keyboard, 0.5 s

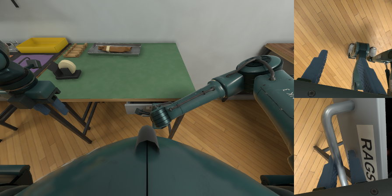R 47 496 297, 0 84 54, -1 -54 84, 20. L -319 308 200, 0 100 0, 100 0 0, 55. Base. Head 0 50. Camera 1232, 0 77 64, 100 0 0

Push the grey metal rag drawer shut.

R> w4 x1
